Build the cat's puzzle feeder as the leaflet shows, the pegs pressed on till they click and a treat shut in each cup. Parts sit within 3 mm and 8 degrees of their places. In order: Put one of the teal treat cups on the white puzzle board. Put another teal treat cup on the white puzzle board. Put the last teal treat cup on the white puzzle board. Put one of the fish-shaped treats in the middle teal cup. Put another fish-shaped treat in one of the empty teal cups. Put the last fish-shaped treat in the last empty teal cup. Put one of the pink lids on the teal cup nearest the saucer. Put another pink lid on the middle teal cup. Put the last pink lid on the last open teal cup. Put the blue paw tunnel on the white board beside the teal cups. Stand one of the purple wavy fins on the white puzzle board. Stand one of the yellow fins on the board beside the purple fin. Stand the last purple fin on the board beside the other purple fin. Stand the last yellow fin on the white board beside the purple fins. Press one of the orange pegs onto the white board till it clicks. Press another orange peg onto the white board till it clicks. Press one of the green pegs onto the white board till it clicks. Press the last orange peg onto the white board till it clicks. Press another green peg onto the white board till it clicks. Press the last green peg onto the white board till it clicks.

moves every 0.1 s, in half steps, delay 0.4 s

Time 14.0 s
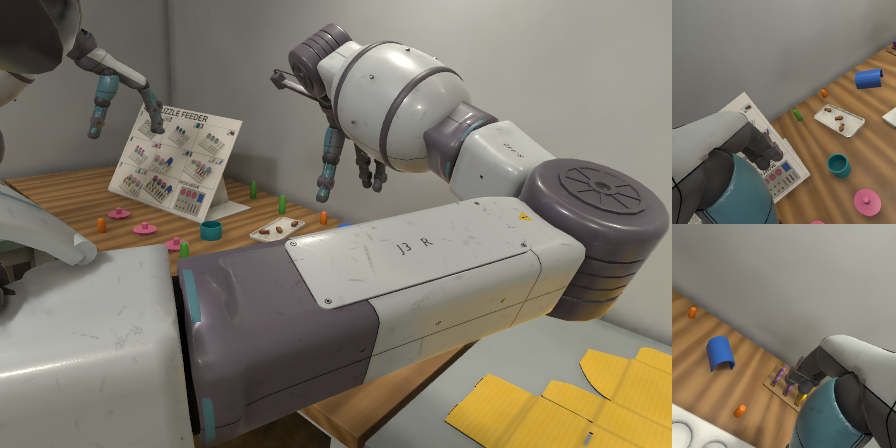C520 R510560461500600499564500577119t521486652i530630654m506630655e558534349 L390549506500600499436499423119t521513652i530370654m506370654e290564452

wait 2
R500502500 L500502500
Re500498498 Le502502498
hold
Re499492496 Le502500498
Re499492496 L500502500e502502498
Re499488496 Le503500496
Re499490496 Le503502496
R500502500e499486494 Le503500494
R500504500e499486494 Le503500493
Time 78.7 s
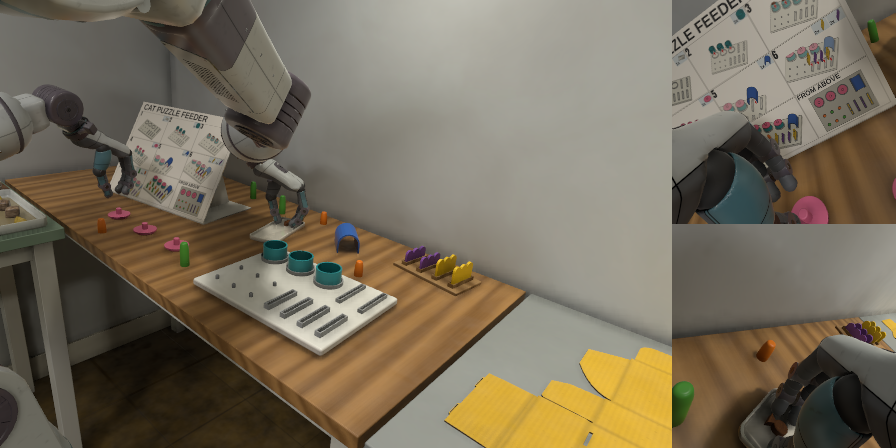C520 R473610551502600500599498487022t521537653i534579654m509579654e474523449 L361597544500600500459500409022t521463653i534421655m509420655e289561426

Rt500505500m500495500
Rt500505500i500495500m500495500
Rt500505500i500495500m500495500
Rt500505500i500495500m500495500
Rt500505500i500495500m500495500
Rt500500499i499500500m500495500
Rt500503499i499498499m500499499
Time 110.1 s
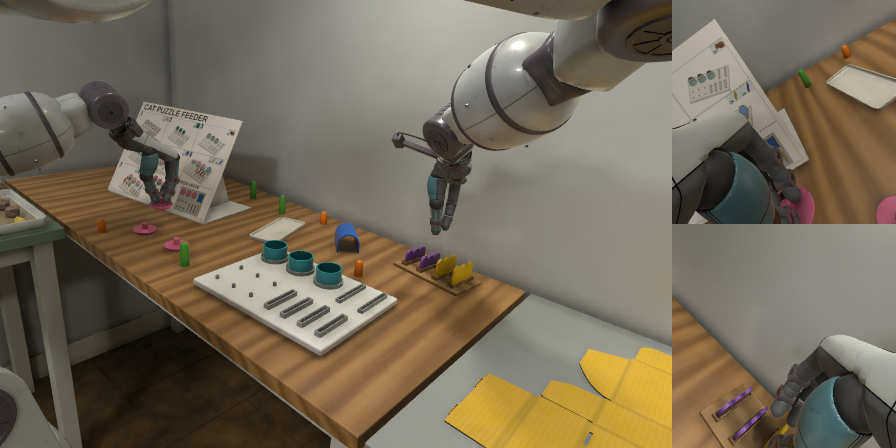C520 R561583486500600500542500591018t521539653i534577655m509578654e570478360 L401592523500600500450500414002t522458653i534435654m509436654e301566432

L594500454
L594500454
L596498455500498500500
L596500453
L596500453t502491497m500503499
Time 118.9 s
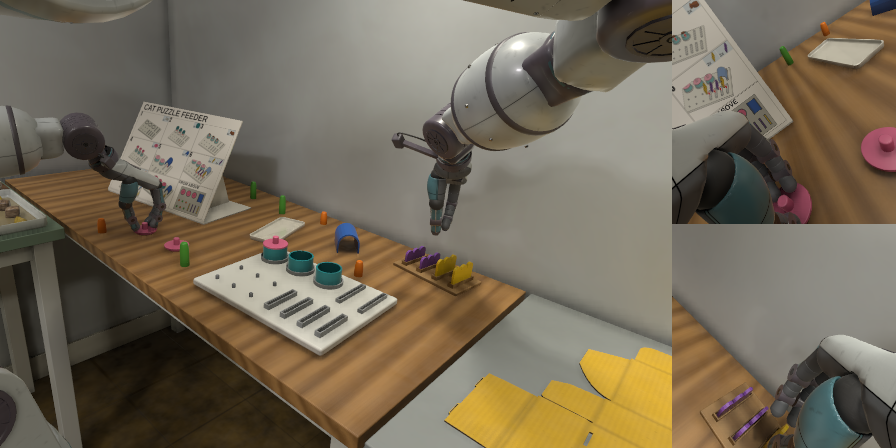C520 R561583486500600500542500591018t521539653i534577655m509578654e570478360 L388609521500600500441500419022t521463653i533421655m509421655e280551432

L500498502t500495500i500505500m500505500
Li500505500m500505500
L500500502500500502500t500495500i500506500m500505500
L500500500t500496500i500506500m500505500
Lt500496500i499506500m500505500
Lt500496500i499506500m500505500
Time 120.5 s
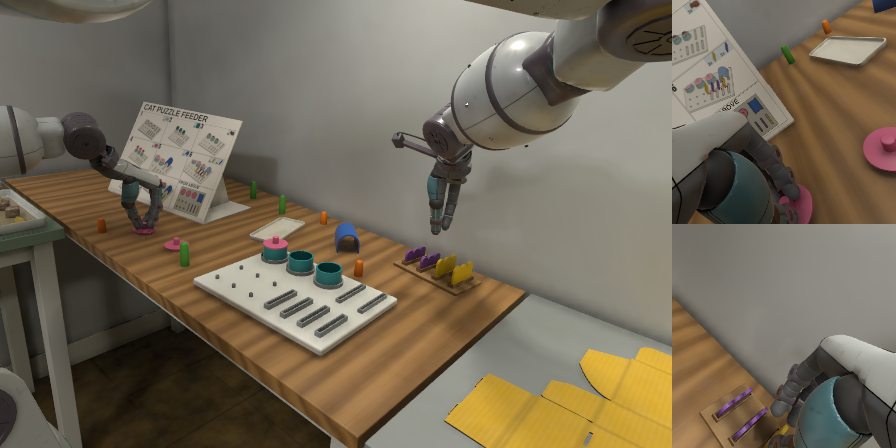C520 R561583486500600500542500591018t521539653i534577655m509578654e570478360 L388609521499600500441500419003t521455653i534431655m509431654e280551432

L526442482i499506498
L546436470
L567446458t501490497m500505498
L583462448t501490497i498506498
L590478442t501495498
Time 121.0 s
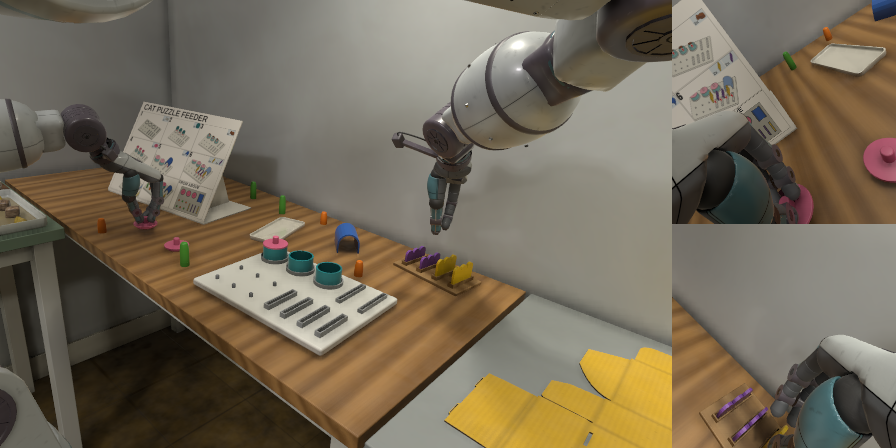C520 R561583486500600500542500591018t521539653i534577655m509578654e570478360 L389603521499600501442500419002t521454653i534432654m509432654e280551433

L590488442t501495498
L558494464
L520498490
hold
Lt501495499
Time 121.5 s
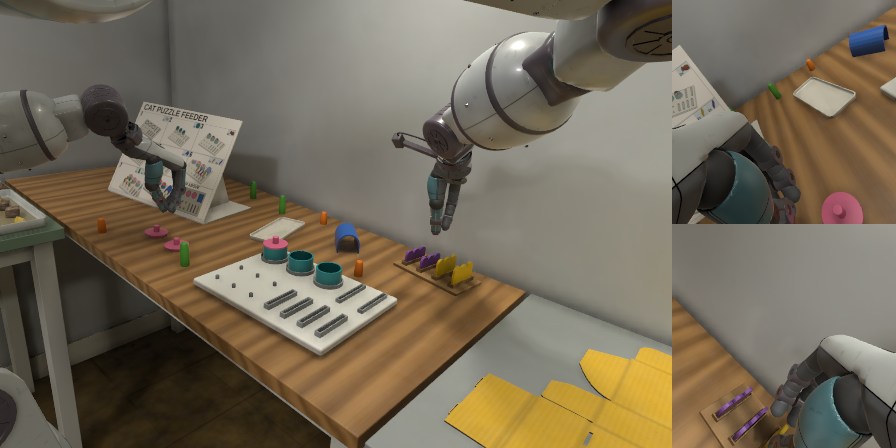C520 R561583486500600500542500591018t521539653i534577655m509578654e570478360 L409592508499600501442500419000t522448651i533435653m509435653e291559436

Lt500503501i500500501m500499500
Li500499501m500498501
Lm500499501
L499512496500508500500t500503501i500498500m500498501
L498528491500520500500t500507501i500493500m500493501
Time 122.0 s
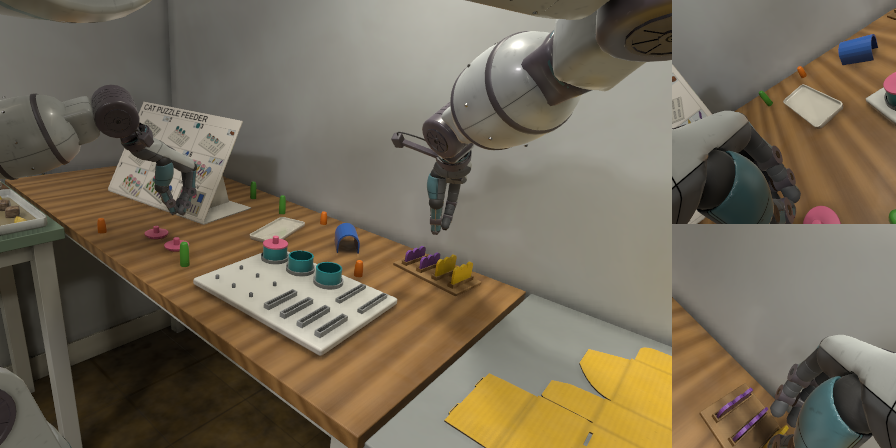C520 R561583486500600500542500591018t521539653i534577655m509578654e570478360 L414592505499600501442500419000t522448651i533435654m509435653e298563436

L498540489498528500500t500511501i501487500m500488500
L498544489498532498500t500511500i500488500m500489500
L498540491498526498500t500507500
L497534493498516498500
L501522496
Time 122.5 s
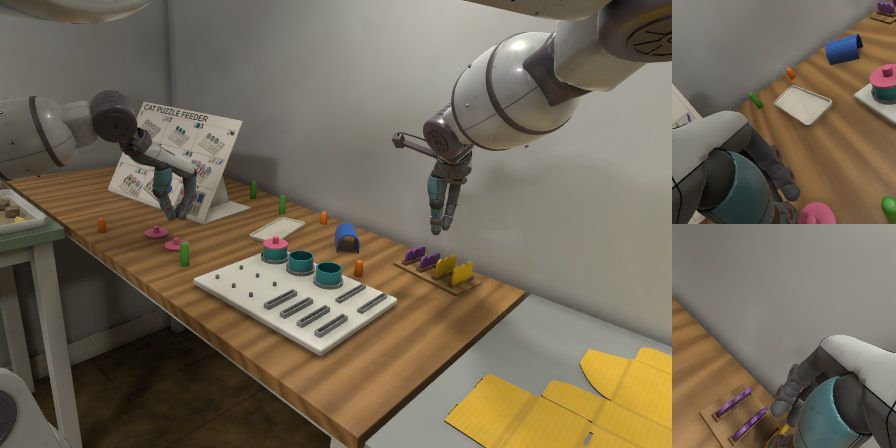C520 R561583486500600500542500591018t521539653i534577655m509578654e570478360 L414595504499600501434500425004t521454653i533431654m509430654e295561436

L500510498500502500500
hold
hold
hold
L500502500
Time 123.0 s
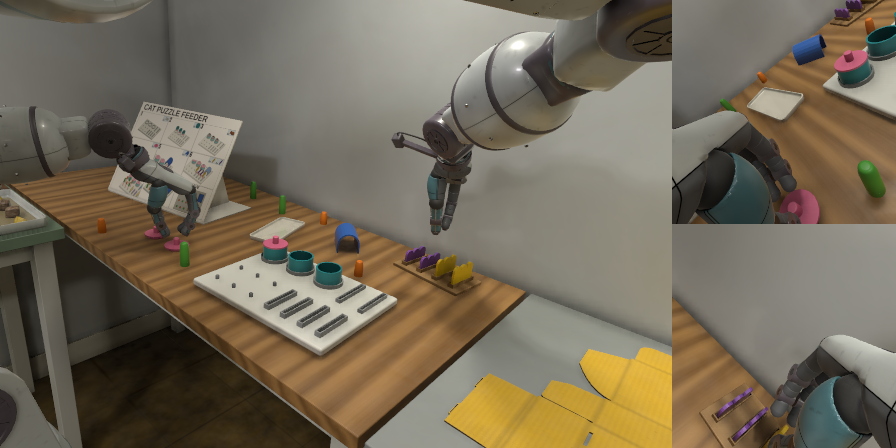C520 R561583486500600500542500591018t521539653i534577655m509578654e570478360 L414604502500600500423500437022t521463653i533421654m509421654e290557438

L500508500
L500512500
L500512502
L500510502
L500512500
L500512500
L500512500
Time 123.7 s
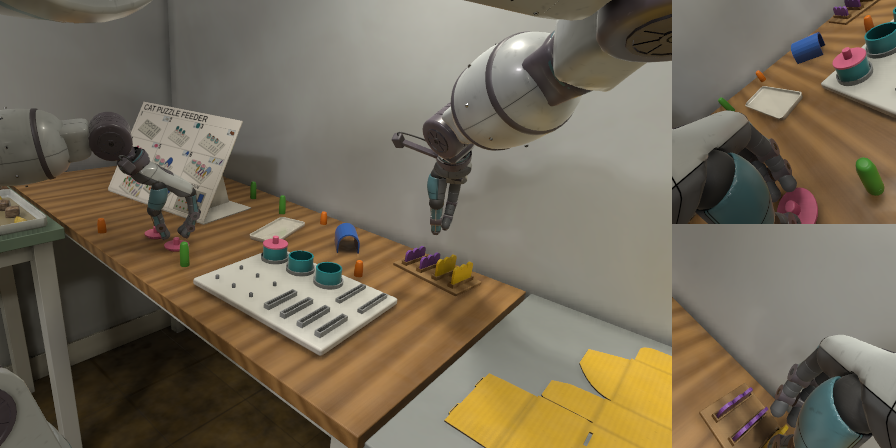C520 R561583486500600500542500591018t521539653i534577655m509578654e570478360 L414605502500600500423500437022t521463653i533421654m509421654e290557437

L500512500
L500512500
L500508500
L500500500
Li501499501
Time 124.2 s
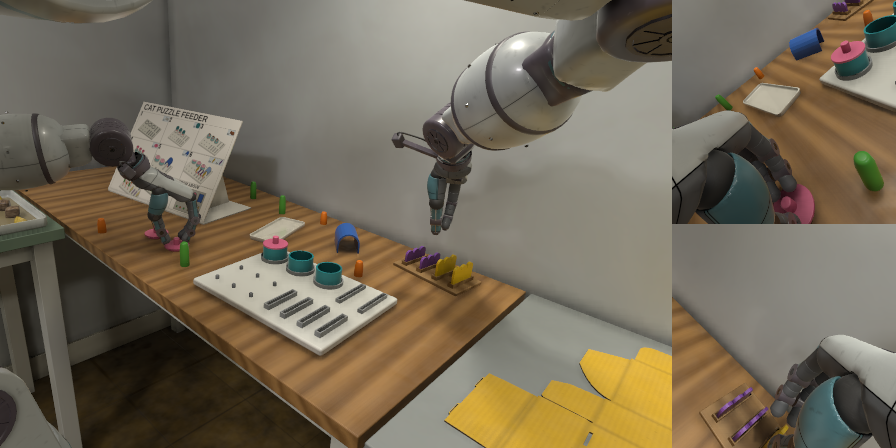C520 R561583486500600500542500591018t521539653i534577655m509578654e570478360 L414608502500600500423500437022t521463653i533421654m509421654e290558437

hold
hold
hold
hold
L500500500t500498500i500503500m500502500
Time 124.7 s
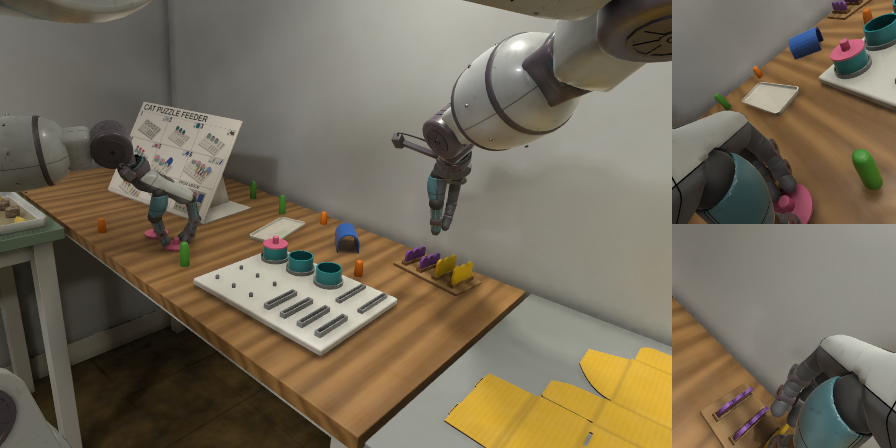C520 R561583486500600500542500591018t521539653i534577655m509578654e570478360 L414609502500600500423500437022t521464653i533421654m509421654e291558436

L500500498500498500500t500496500i500506500m500504500
hold
L500500500500500500500t500497500i500506499m500504500
Lt500497500i500506499m500504500
Lt500497500i500505500m500504500
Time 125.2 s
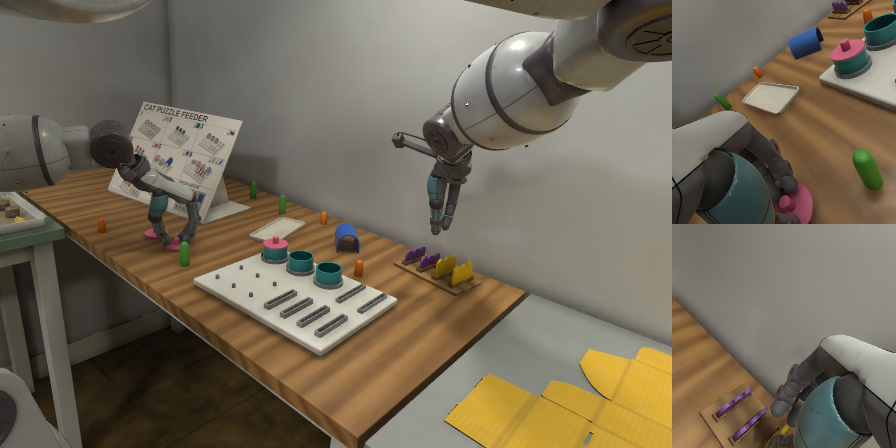C520 R561583486500600500542500591018t521539653i534577655m509578654e570478360 L414609502500600500423500437020t521463653i534422655m509422654e291558436

Lt500497500i500504500m500505500
Lt500497500i499504500m500505500
Lt500501500i499500500m500505500
Lt500501500i499501500m500501500
Lt500496499i500502499
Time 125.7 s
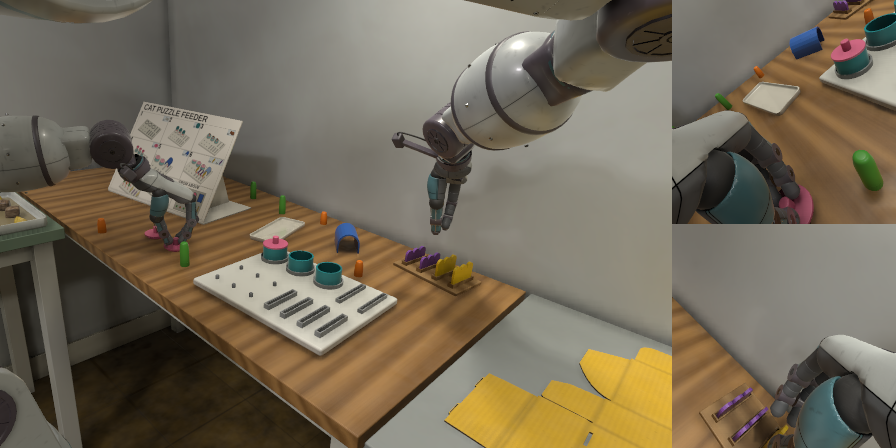C520 R561583486500600500542500591018t521539653i534577655m509578654e570478360 L414609502500600500423500436008t522458653i534431655m509428654e291558436

Lt500493498i500503499m500500499
Lm500501499
Lm500503499
Lt501495499i499503499
hold
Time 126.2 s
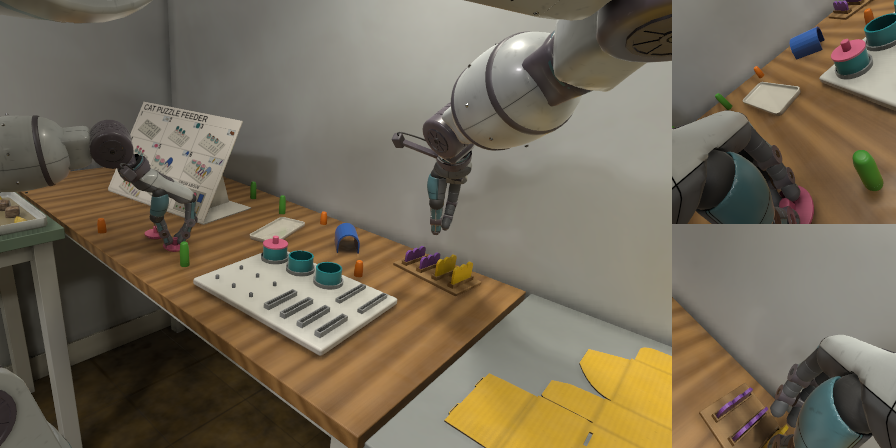C520 R561583486500600500542500591018t521539653i534577655m509578654e570478360 L414609502500600500423500436005t521458653i534433655m509431655e291558436

hold
L502480498
L505460495
L516440489t501494498
L533434478
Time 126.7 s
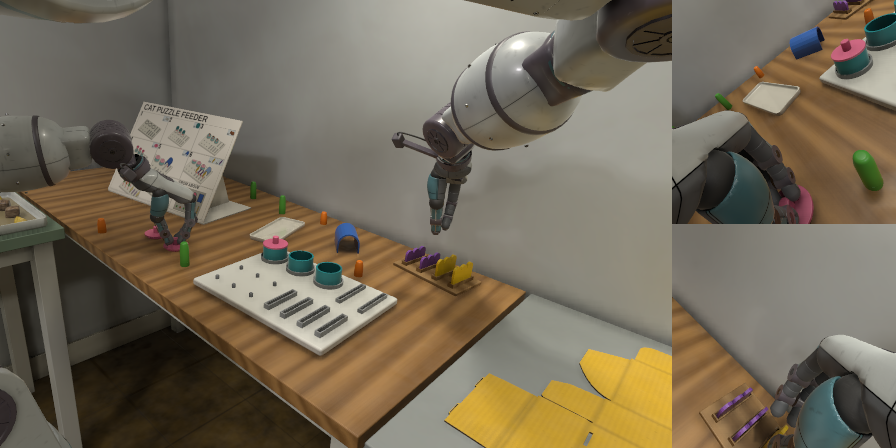C520 R561583486500600500542500591018t521539653i534577655m509578654e570478360 L414609502500600500423500436004t521457653i534433654m509431655e291558436

L554440461m499503498
L571458448t501493499
L582476442i499504499
L588490441t501493498
L591498446500502500500t501493498i499505499m500503499
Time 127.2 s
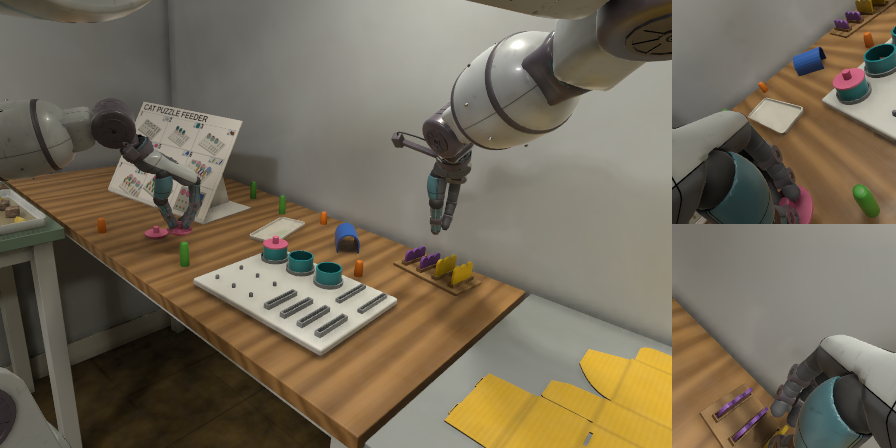C520 R561583486500600500542500591018t521539653i534577655m509578654e570478360 L419596498500600500423500436004t521456653i534433654m509431655e292558439

L594500452
L597500461
L602500468
L604500479
L604500487500502500500
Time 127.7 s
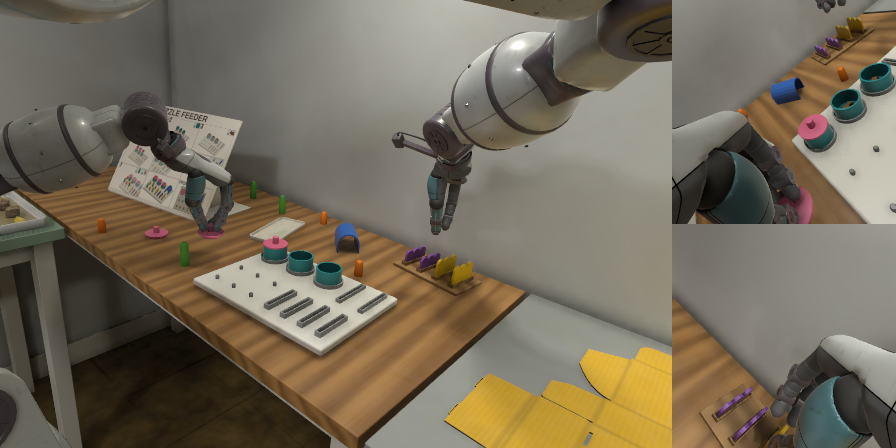C520 R561583486500600500542500591018t521539653i534577655m509578654e570478360 L442591484500600500423500437003t522456653i534433655m509432654e313570439

L601500492
L598502496
L586504498
L569508499
L549510499
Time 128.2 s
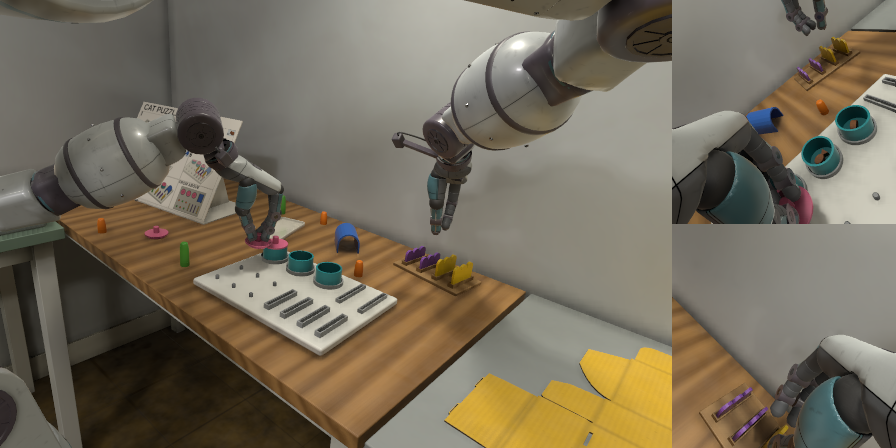C520 R561583486500600500542500591018t521539653i534577655m509578654e570478360 L469592477500600500422500437003t521456653i534433655m509432654e341578440

L531512500
L514508499
hold
hold
hold
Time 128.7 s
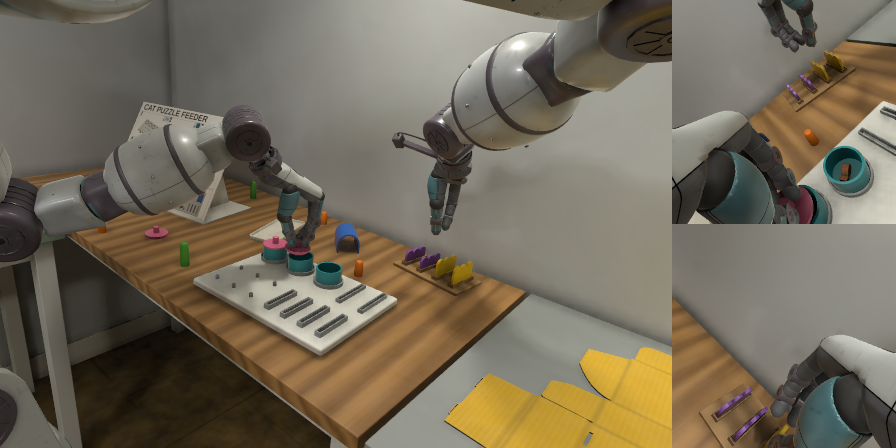C520 R561583486500600500542500591018t521539653i534577655m509578654e570478360 L488593477499600500422500437003t521456653i534433655m509432654e362579441

L500502502498500498500
L497504504497500493500
L497506504496500491500
L498508502
L500510500
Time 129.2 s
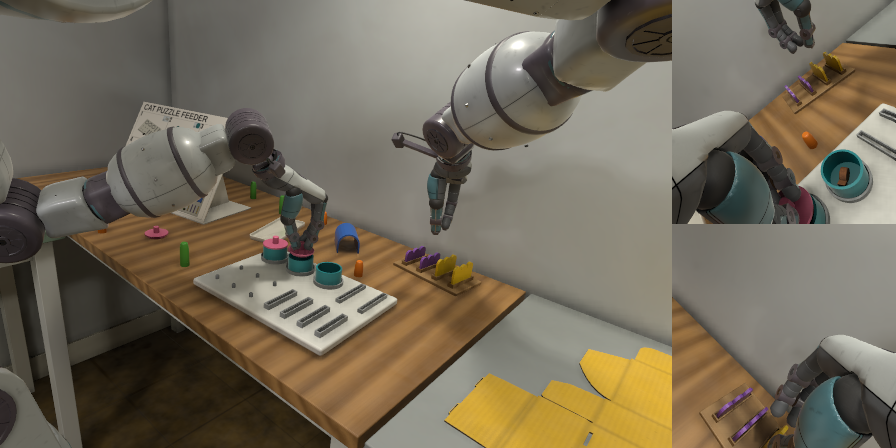C520 R561583486500600500542500591018t521539653i534577655m509578654e570478360 L489594477500600500422500437003t521456653i534433655m509432654e363580440

L500510500
L500510500
L500510500
L500508498
L500500500
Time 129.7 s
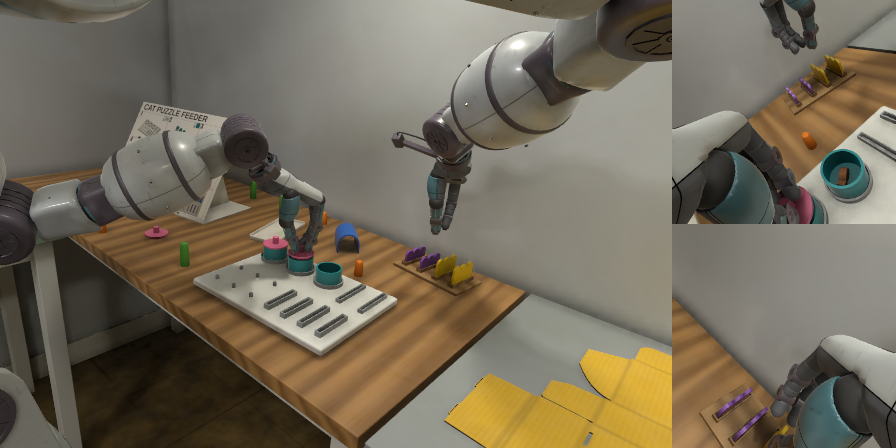C520 R561583486500600500542500591018t521539653i534577655m509578654e570478360 L489596477505600498422502437003t521456653i534433655m509432654e360580439

hold
hold
L500500500
hold
hold
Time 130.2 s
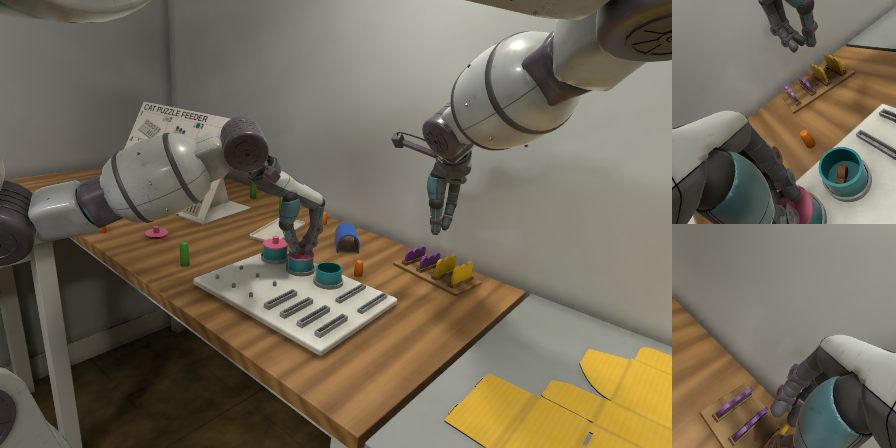C520 R561583486500600500542500591018t521539653i534577655m509578654e570478360 L489597477505600498422502437002t521456653i534433655m509432654e360580438

Lt500494498m500502499
L500498500t500497499i500502499m500501499
Lt500501500i500499500m500499500
hold
Lt500501500m500499500
Lt500501500i500499500m500499500
Lt500502500i500498500m500498500
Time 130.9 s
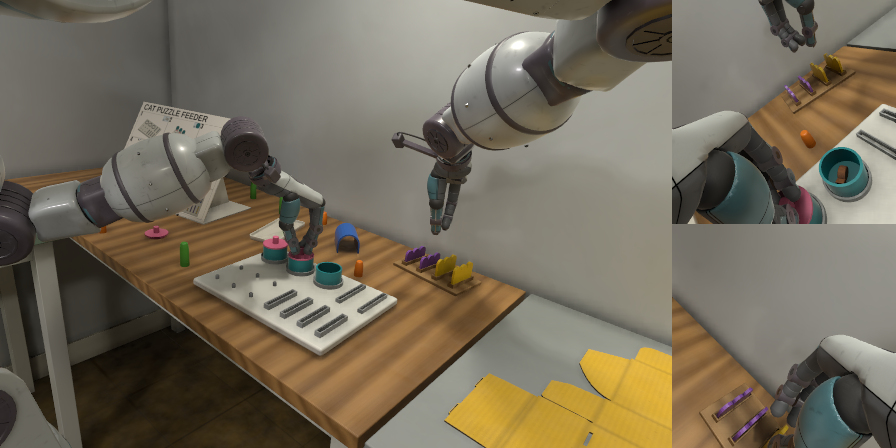C520 R561583486500600500542500591018t521539653i534577655m509578654e570478360 L489597477505600498422502437003t521456653i534433655m509432654e360580438

Lt500505500i500492500m500493500
L500492500t500507500i499487499m500489500
L498484500i500491499m500492500
L491472502t500502500
L478466510
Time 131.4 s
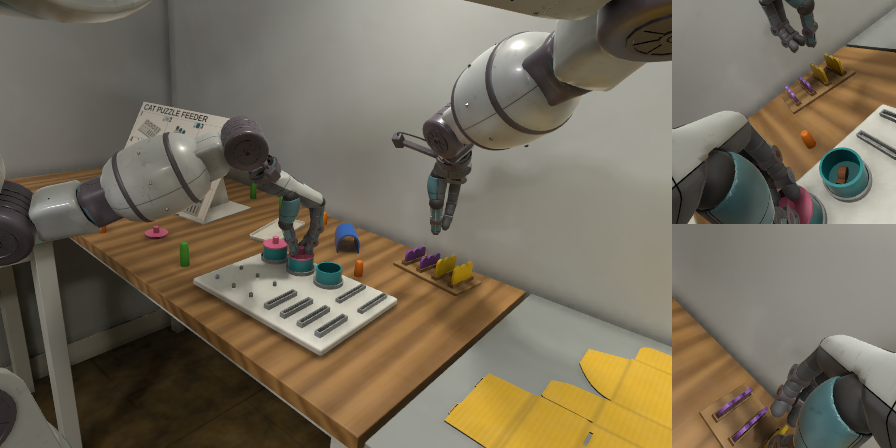C520 R561583486500600500542500591018t521539653i534577655m509578654e570478360 L489597477505600498422502437007t521458653i534431655m509430654e360580438

L451468521
L427474531500502502500
L409486538
L402494543500502502500
L400502544502502502500
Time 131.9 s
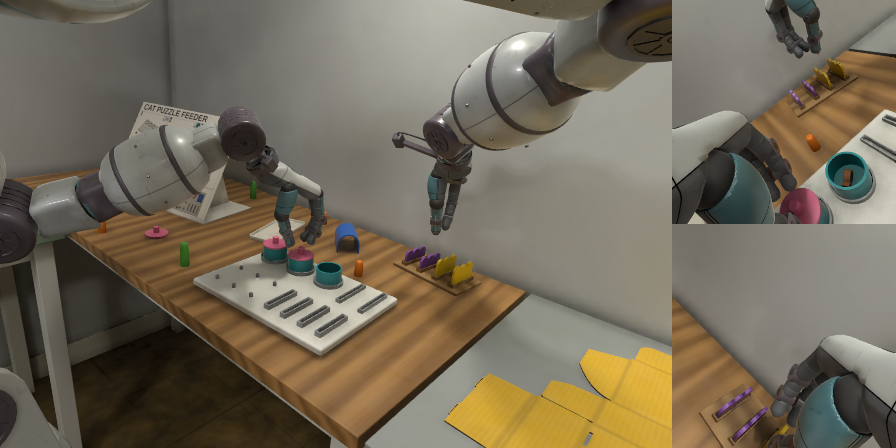C520 R561583486500600500542500591018t521539653i534577655m509578654e570478360 L487592478505600498422502437023t521464653i534420654m509420654e359580440

L402504545
L401508542500502502500
L401510542500502502500
L401508542500502502500
L401508542500502502500
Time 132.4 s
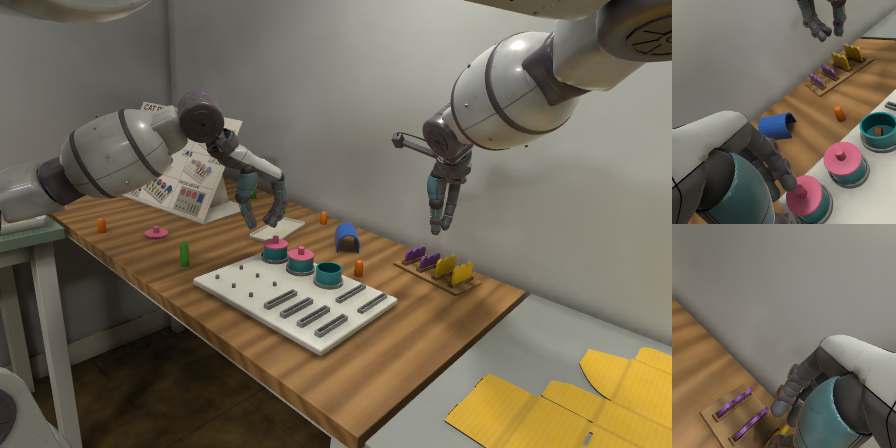C520 R561583486500600500542500591018t521539653i534577655m509578654e570478360 L464588488504600499421502439023t521464653i534420654m509420654e338576444

L400508544500502502500
L400510544500502502500
L401512542500502502500
L401514542502502502500
L405518541
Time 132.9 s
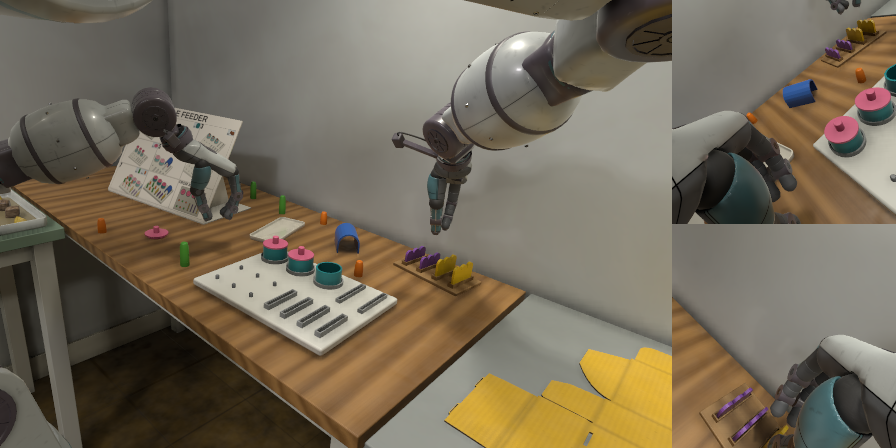C520 R561583486500600500542500591018t521539653i534577655m509578654e570478360 L437590499502600499420501440023t521464653i534420654m509420654e312567445

L409524540500502500500
L423532532500502502500
L442538526
L465538516
L482532507
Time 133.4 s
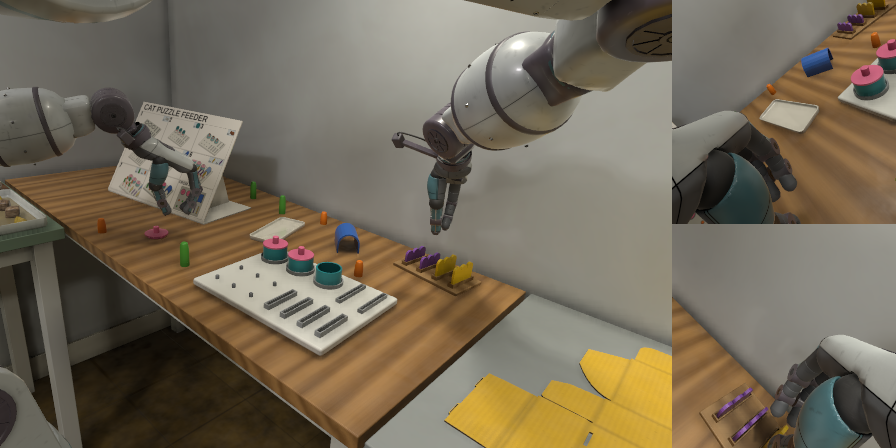C520 R561583486500600500542500591018t521539653i534577655m509578654e570478360 L410594511501600500419501442023t521464653i534420654m509420654e289553443

L495518503
L500506500
hold
hold
L500502500
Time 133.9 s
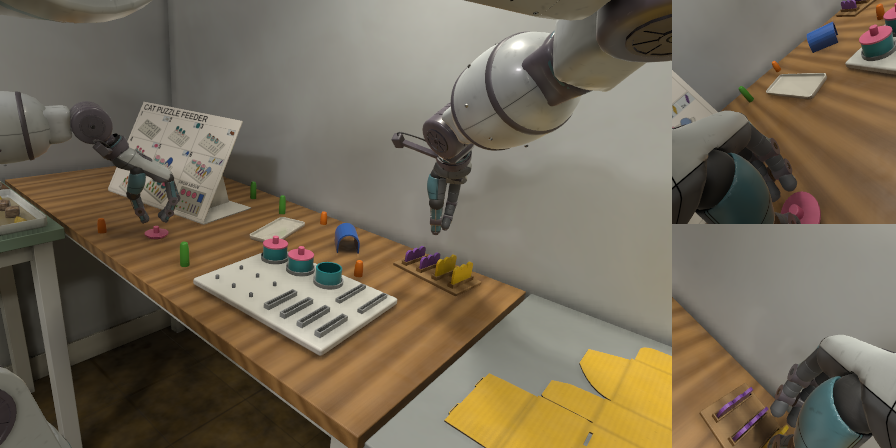C520 R561583486500600500542500591018t521539653i534577655m509578654e570478360 L396603517500600500418500443023t521464653i534420654m509420654e280546441

L500506500500502500500
L500510500
L500510500
L500512500
L500512500502500500500
L500512500
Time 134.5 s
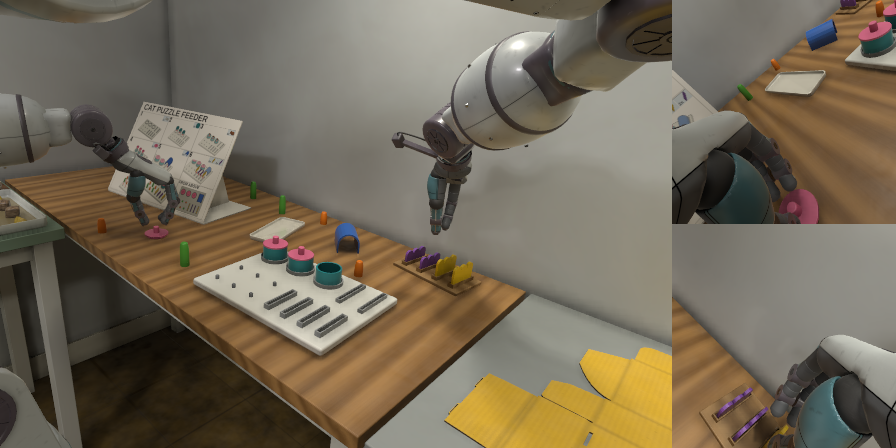C520 R561583486500600500542500591018t521539653i534577655m509578654e570478360 L396604517500600500418500443023t521464653i534420654m509420654e280546441

L500510500
L500510502
L500512500
L500512500
L500510500
